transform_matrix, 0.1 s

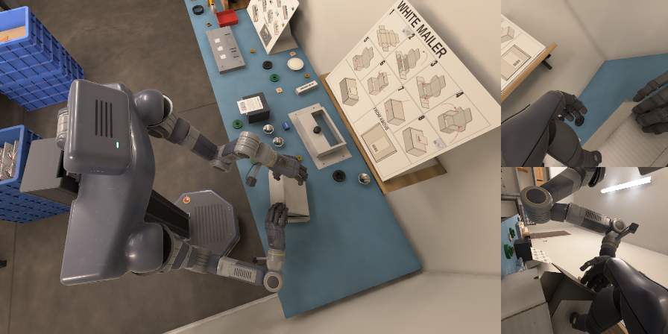R 464 -117 940, 60 75 -27, -40 58 71, 50, tips 15 14 124, 21 79 126, 4 80 126, -12 78 121, -28 75 109. L 502 -21 1014, 20 -7 -98, -91 36 -21, 66, tips 15 -6 125, 21 -87 126, 4 -88 125, -12 -88 122, -27 -89 109. Base. Camera 341 -281 1824, 3 38 -93, 99 -14 -2
right matrix: -0.689 -0.405 0.602 0.464 0.317 0.578 0.752 -0.117 -0.652 0.709 -0.270 0.940; gripper: 0.050; thumb: 0.015 0.014 0.124; index: 0.021 0.079 0.126; middle: 0.004 0.080 0.126; ring: -0.012 0.078 0.121; little: -0.028 0.075 0.109
left matrix: -0.370 -0.908 0.196 0.502 -0.929 0.363 -0.072 -0.021 -0.006 -0.209 -0.978 1.014; gripper: 0.066; thumb: 0.015 -0.006 0.125; index: 0.021 -0.087 0.126; middle: 0.004 -0.088 0.125; ring: -0.012 -0.088 0.122; little: -0.027 -0.089 0.109
base: 0.000 0.000 0.000

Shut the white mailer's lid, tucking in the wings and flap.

right matrix: -0.691 -0.400 0.602 0.465 0.318 0.580 0.750 -0.118 -0.649 0.710 -0.274 0.939; gripper: 0.048; index: 0.021 0.077 0.126; middle: 0.004 0.077 0.125
left matrix: -0.291 -0.949 0.124 0.496 -0.957 0.289 -0.034 -0.026 -0.003 -0.129 -0.992 1.010; gripper: 0.067; little: -0.027 -0.090 0.109
